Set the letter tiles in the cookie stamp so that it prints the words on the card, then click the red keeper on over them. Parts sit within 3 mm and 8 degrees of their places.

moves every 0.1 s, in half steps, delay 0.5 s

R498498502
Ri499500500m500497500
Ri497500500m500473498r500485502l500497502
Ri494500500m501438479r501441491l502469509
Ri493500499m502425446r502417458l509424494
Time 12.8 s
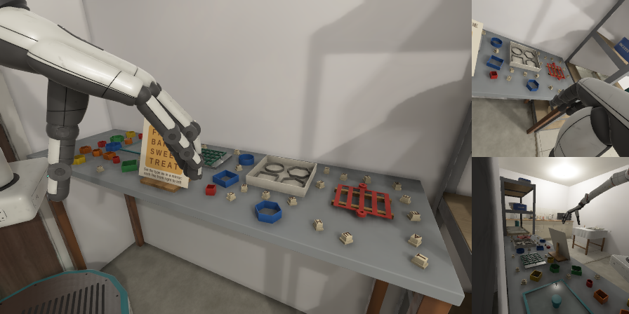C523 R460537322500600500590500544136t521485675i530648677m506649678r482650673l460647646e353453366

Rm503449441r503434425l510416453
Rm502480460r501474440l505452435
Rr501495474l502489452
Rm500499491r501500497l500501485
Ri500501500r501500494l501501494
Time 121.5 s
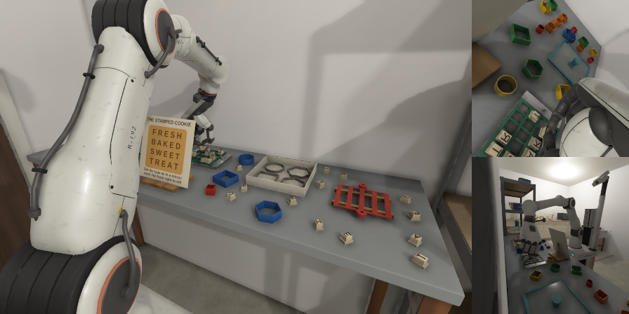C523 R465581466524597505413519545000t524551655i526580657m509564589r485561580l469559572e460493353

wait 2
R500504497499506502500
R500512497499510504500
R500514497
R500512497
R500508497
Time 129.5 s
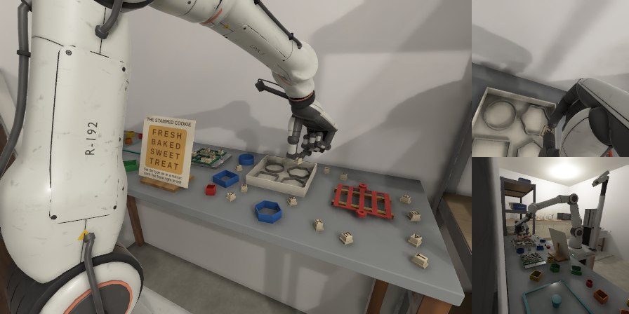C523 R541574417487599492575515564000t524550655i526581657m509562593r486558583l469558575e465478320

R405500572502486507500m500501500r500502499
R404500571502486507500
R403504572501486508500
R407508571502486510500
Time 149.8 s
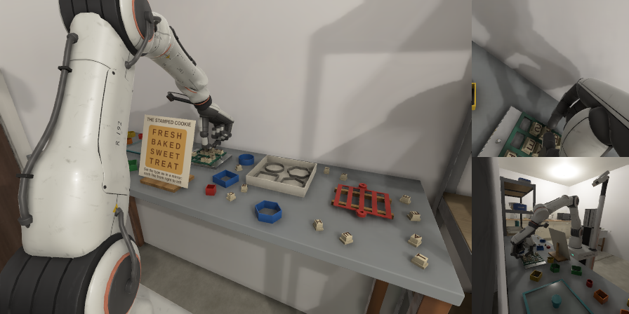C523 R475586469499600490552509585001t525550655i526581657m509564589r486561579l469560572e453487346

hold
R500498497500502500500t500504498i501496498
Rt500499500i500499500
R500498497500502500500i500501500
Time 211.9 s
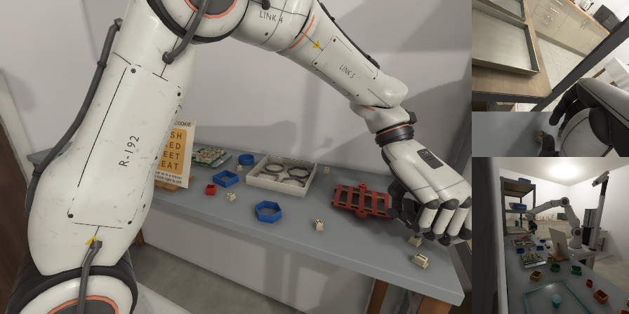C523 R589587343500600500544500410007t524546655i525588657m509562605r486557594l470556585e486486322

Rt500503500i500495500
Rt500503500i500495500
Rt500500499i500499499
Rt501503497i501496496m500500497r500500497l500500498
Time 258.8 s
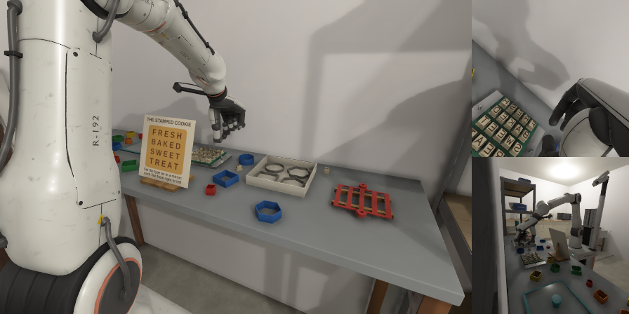C523 R491573451500600501535499594008t524545655i525588657m509562605r486557594l470555584e456478323

R583498410498504499500
R583500410498504499500
R586500407498504499500
R586502407498504499500
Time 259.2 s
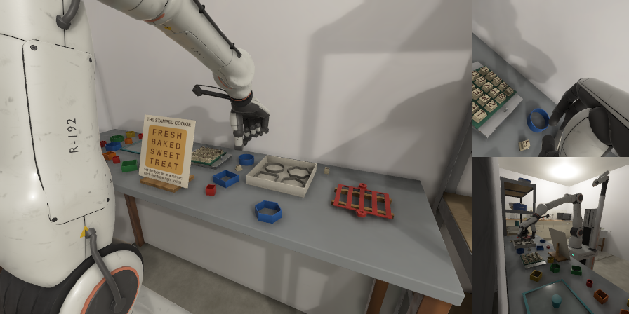C523 R509573432501600502537498593008t524545655i525588657m509562605r486557594l470555584e455475312

R584502409498504499500
R584502409498504499500
R586502407498504499500
R583504410500506500500
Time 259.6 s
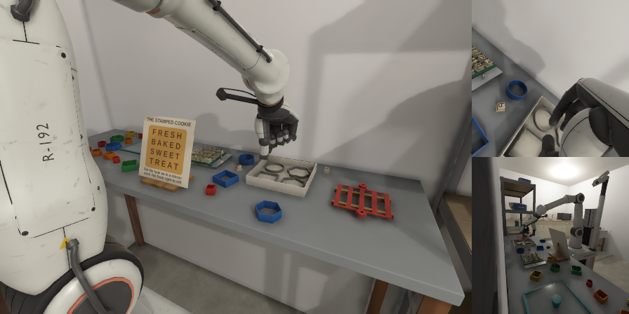C523 R527573412501600503539497592008t524545655i525588657m509562605r486557594l470555584e453474305

R583506410500506500500
R583510410500506497500
R579510415500506497500
R570516423498506499500
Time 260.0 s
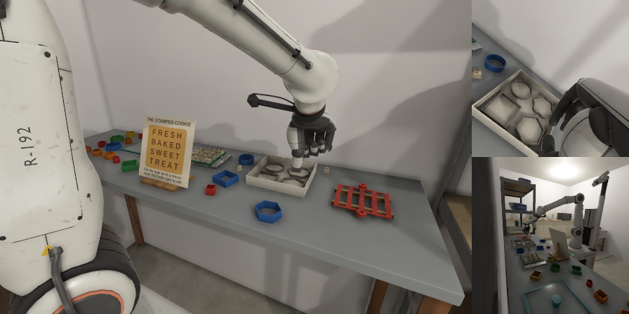C523 R546573392502600504542496591008t524545655i525588657m509562605r486557594l470555584e455475304

R556520440498506499500
R534526463
R518526481
R505516494
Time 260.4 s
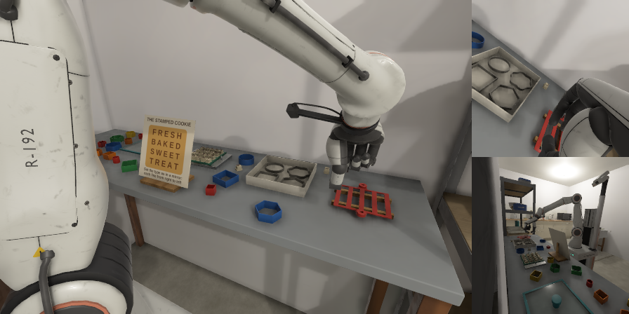C523 R564575373502600505546494589008t524545655i525588657m509562605r486557594l470555584e461475305

R501504498500502497500
hold
R497498500
R497500500t500499500i500501500
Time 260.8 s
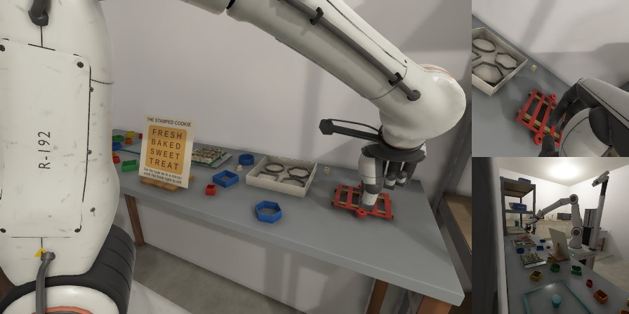C523 R572580364502600505548494587008t524545655i525588657m509562605r486557594l470555584e468476305

R499508502
R497518503
R497526503i500501499
R499524502
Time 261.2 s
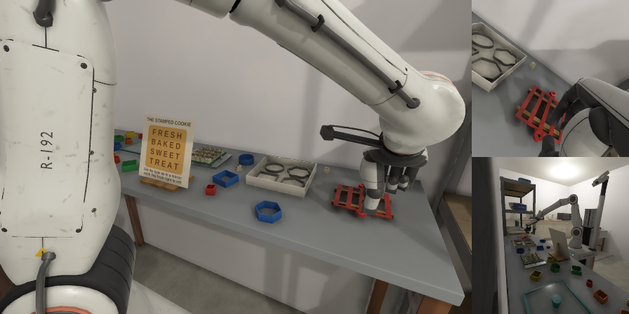C523 R573581364504600505549494587008t524545655i525588657m509562605r486557594l470555584e468476305

R500522500
R500518500500500500500
R498512499
R498508499
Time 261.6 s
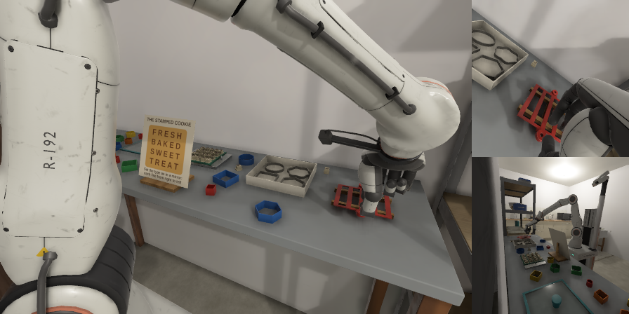C523 R573584364503600505549494587009t524545655i525589657m509562605r486557594l470555584e469477306

R498504499
hold
hold
Rt500503500i500498500
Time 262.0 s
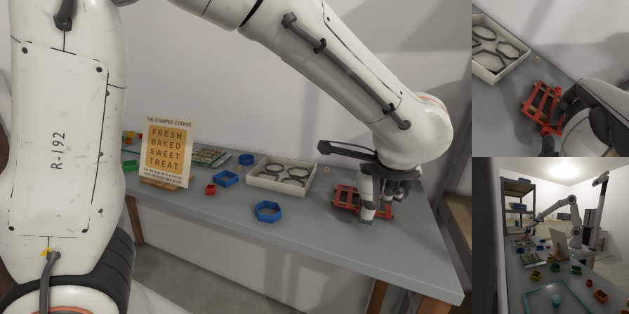C523 R573589364503600505549494587010t524544655i525589656m509562605r486557594l470555584e471477306

Rt500505500i500495501
Rt500505500i500495500
Ri500495500
Rt500498500i500499500
Rt500500498i500497498m500500499r500500499l500500499
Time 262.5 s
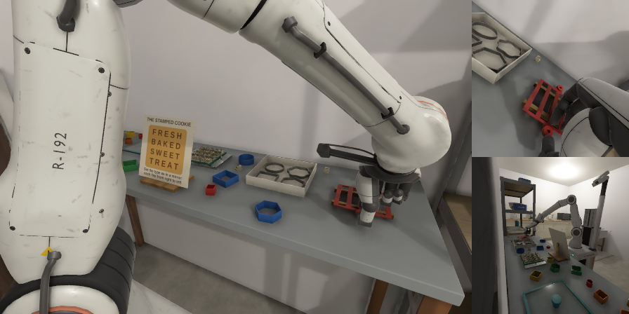C523 R573589364503600505549494587009t524545655i525589656m509562605r486557594l470555584e472477306

Rt501501498i501497498m500499495r500500496l501500496
Rt501503499i501496499r500500496
Rt500503499i500497499m500500495r500500496l501501496
Rt500504499i500497499m500500495r500500496l501501496
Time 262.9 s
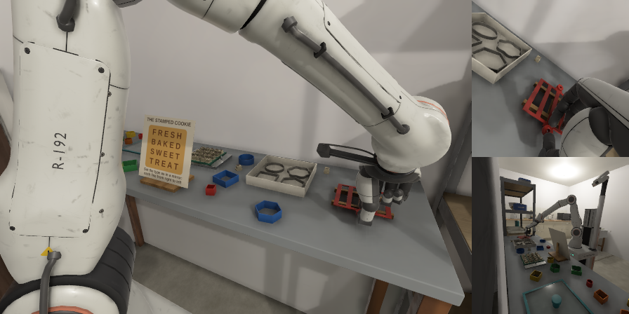C523 R573589364503600505549494587003t524549655i525584657m509562605r486557594l470555584e472477306

Ri500496499m500500496r500501496
Rm500500496r500501496l500501497
Rt501505498m500500496r500501496l500501497
R499500502i501495498m500500496r499501496l500501497
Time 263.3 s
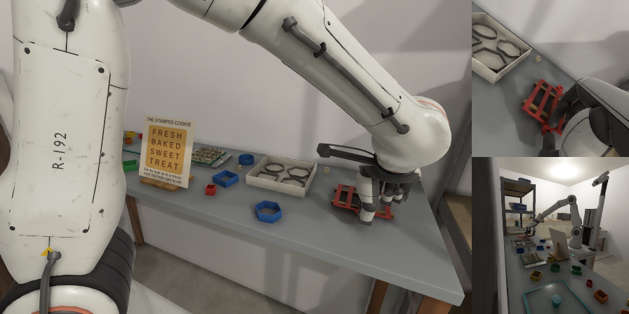C523 R573589364503600505549494587002t525548654i526583656m509561600r486557589l470556580e472477306

R497500503m500501496l500501497
Rt500506498r499502498
Rm500502498r500502498l500501498
Rl500501499
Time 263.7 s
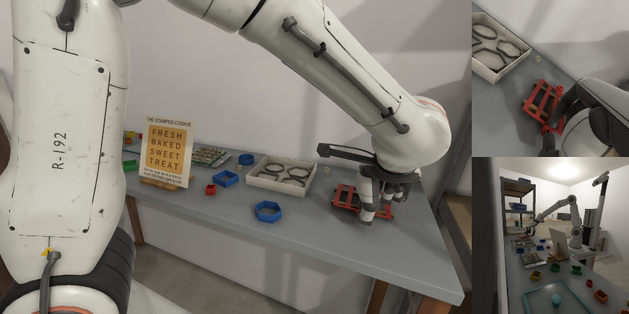C523 R573589364503600505549494587002t524548655i526582657m509561594r486557584l470557576e472477306

Rt500507497m500501499r500502499
R498486499i501494497
R498462499
R488442514500492500500t501507497
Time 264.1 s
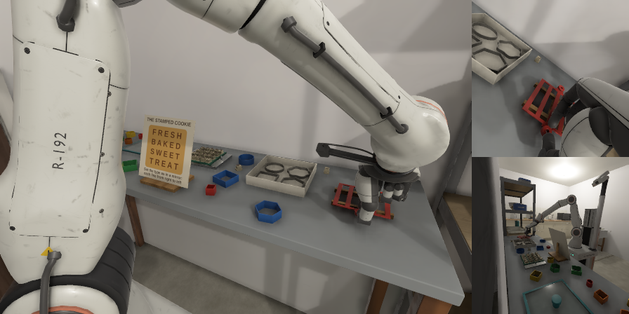C523 R572589365503600505549494587003t525548655i526582657m509563590r486559580l469559573e472477306

R465436539500478500500
R443446562500466500500t501508496i501493496
R427462577502460501500t501509496i501492496
R418478588502458501500i502491495
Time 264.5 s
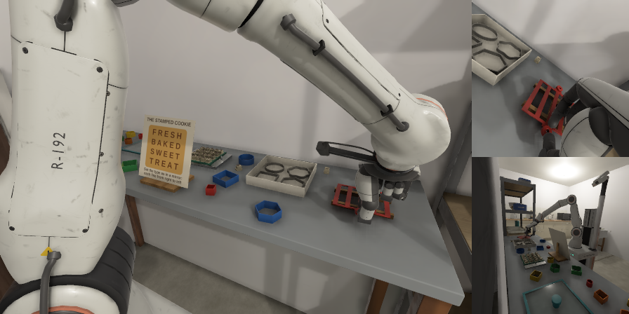C523 R572586365504600505549494587003t524549655i525583657m509564589r486561580l469559572e470477306

R416486591502458501500
R416490591503460503500
R416492591503460503500
R414494593503460503500
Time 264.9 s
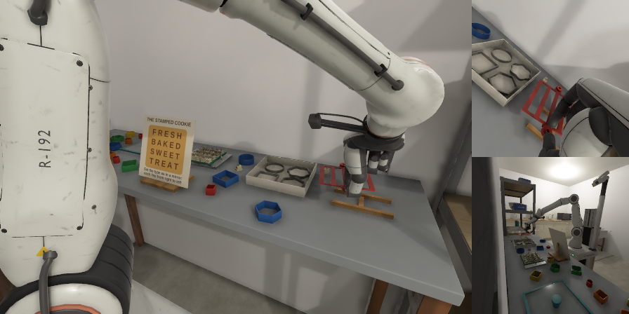C523 R562575376503600506529494596003t524549654i525583657m509564589r486561580l469559572e465476306

R414494593503462503500
R416498591503462503500
R414500593503460503500
R414502593503460503500
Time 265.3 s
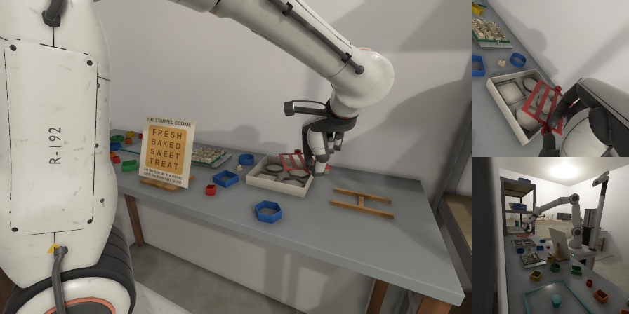C523 R543572396501600506498494600003t524549654i526583657m509564589r486561580l469559572e465476310

R417502590505460504500
R417504590505458504500
R417506590503458503500
R416510591503456503500
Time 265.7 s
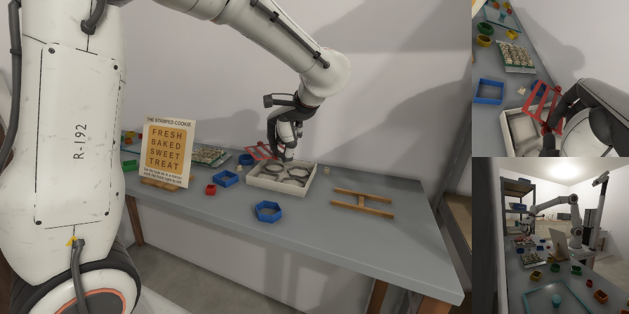C523 R525572416499600506469494595003t524549654i526583657m509564589r486561580l469559572e468478317

R420512589503454503500
R429518579505454504500
R440522565505456504500
R456524546503466503500
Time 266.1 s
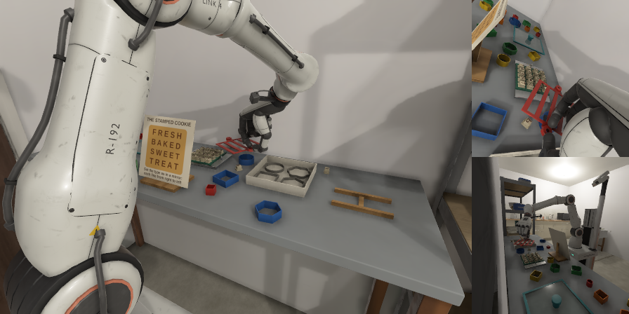C523 R507573436496600506442493581003t524549654i526583657m509564589r486561580l469559572e472483330

R471524531502478501500
R484518516502488501500
hold
R498500499
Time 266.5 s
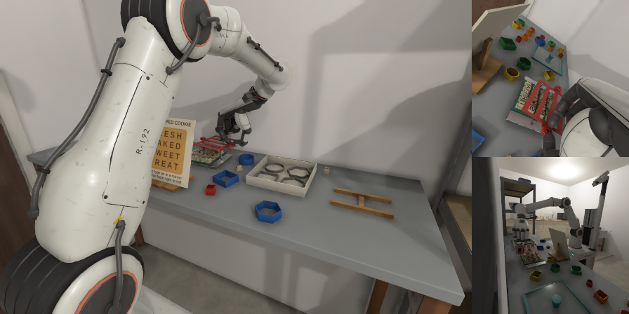C523 R491576453494600505418492556003t524549654i526583657m509564589r486561580l469559572e476493348

hold
R500498497502500501500
hold
hold
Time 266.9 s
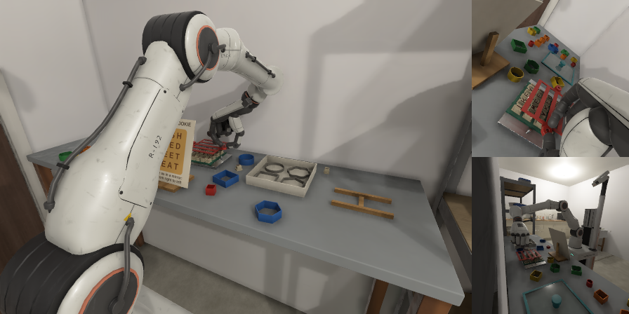C523 R487581458493600504412492547003t524549654i526583657m509564589r486561580l469559572e477499355

hold
hold
hold
R503498497
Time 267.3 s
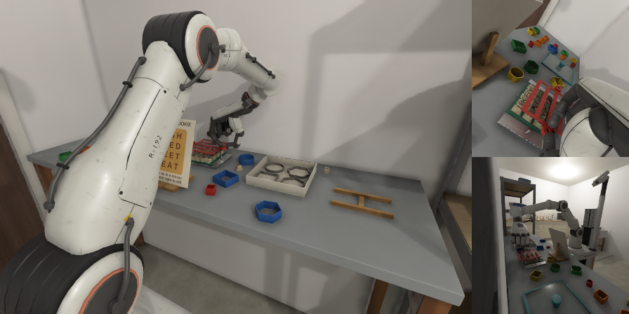C523 R487580458493600505412491547003t524549654i526583657m509564589r486561580l469559572e477498354

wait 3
R496498492
R493500486
R491502482498502499500
R490504481
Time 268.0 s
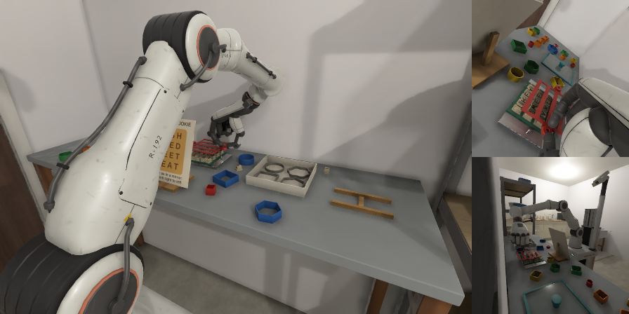C523 R488580458492600505412491547003t524549654i526583657m509564589r486561580l469559572e477498354

R491506482498502499500
R493508484
R495506488498500499500
R496506492
R498506496
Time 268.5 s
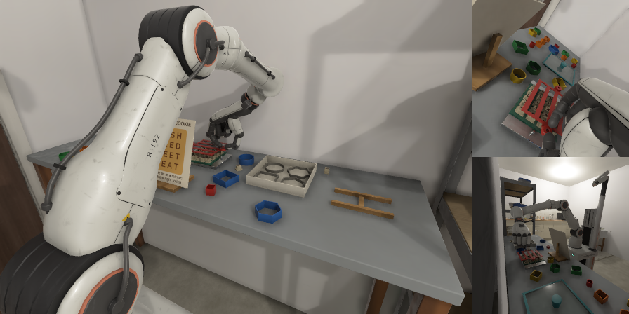C523 R486581455493600505412492547003t524549654i526583657m509564589r486561580l469559572e475496352

R500506497
R501506498
R501506498
R501506498
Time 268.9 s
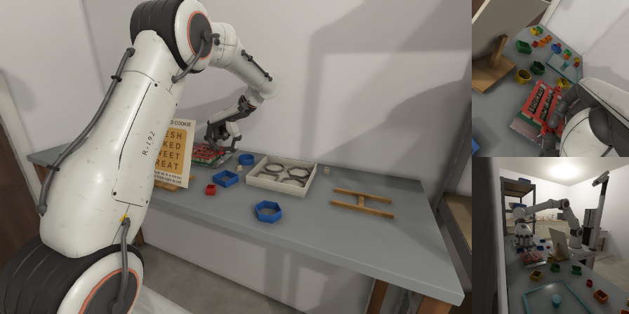C523 R485583453494600504413493548003t524549654i526583657m509564589r486561580l469559572e474494350

R500506497
R500504497
R498502499
hold
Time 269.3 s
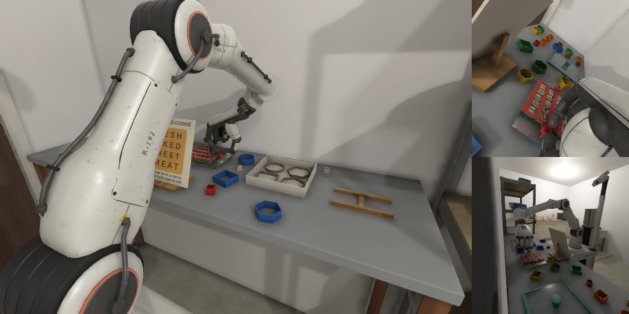C523 R485585452494600503413493548003t524549654i526583657m509564589r486561580l469559572e475495351

R500500497t502509496
hold
hold
Rt501507497i501493496
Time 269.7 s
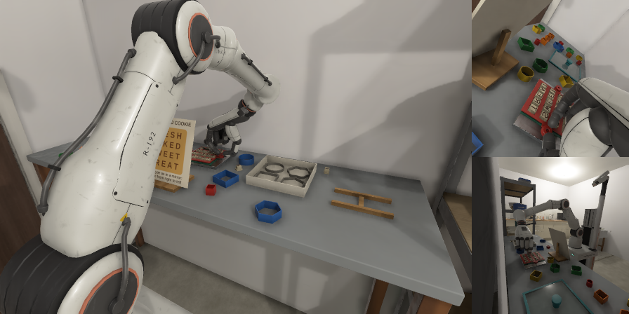C523 R485586452494600503413493548003t524549654i526583657m509564589r486561580l469559572e475495351

R500498497500498500500t500502499i500498499
Rt500499500i500501500
R500496500500498500500t500498500
R500488500500500500500t500497500i500503500
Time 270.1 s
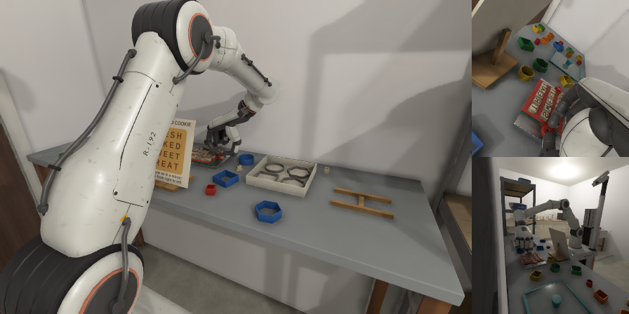C523 R485587452494600504413493548003t524549655i526583657m509564589r486561580l469559572e475495351

R500478497500504500500t500498500m500499504r500499502l500499502
R500470497t500495500i499506500m500499508r500498506
R498468499t500490501i499510500m500498510r500498505l501497507
R494470500t499486502i498514500m500499510r500498509l501499504
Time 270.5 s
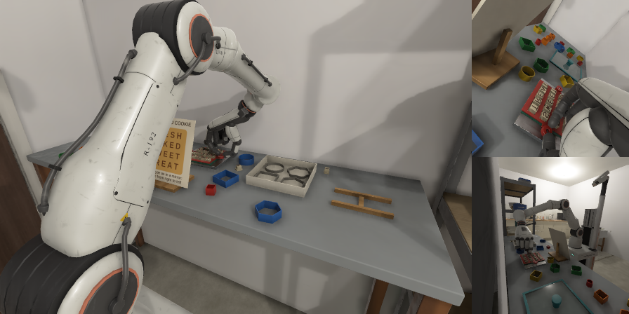C523 R485587452494600503412493547004t524548655i526583657m509564589r486561580l469559572e475495351

R490470502500498500500t496485511i497516509m499500507l501498507
R483474504500498497500t497486517i497516519m499500504r500499506l501499506
R478478508t499484517i499515518m500500502l501498504
R474482509498498499500t501484510i500511508r500500502l500500502
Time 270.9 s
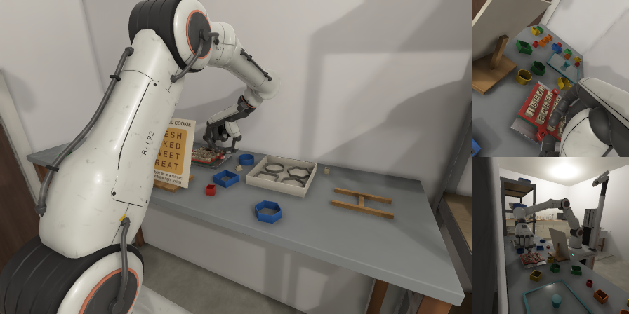C523 R484581453494600503413493548013t524542655i525591657m509562597r486559585l469557576e474494350

R474488509498498499500t501484504i500515503m500500501
R471492510500498497500t502484501i500517501
R471492510500498497500
R471496510500498497500t499494500
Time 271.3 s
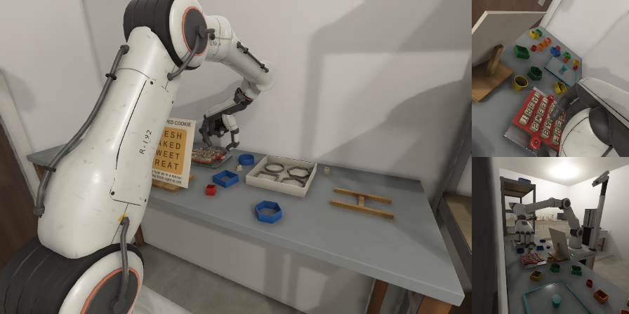C523 R481576454495600503412494548045t521521673i521614676m509562604r486557593l470555583e472493349

R471500510500500497500
R472504508500500497500
R478508505500498497500
R487512503
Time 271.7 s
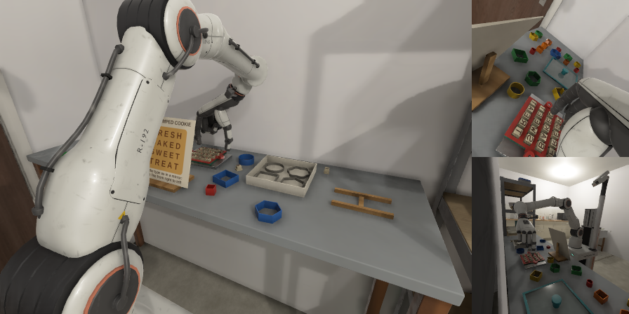C523 R475574456497600502411496546075t523501677i521633678m509562605r486557594l469555584e470493351

R492510501
R497504500500500500500
hold
hold
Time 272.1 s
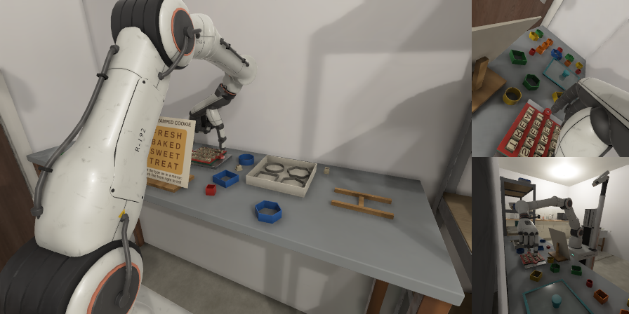C523 R469575459500600501411499545078t521499677i521634678m509562605r486557594l469555584e467493352

R501498496
hold
hold
R501504498500502500500
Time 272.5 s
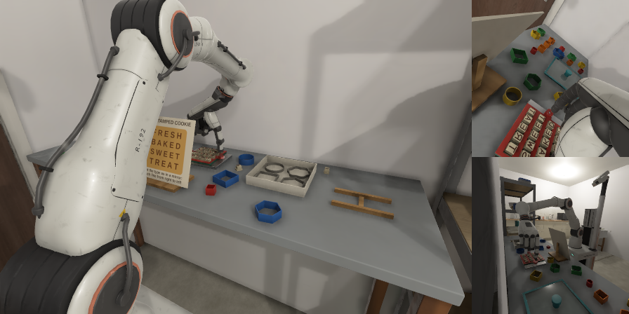C523 R468577459500600501411500545077t521499677i521634678m509562605r486557594l469555584e467494353

R501510498
R501514498
R500512497
R500512497
R500512497
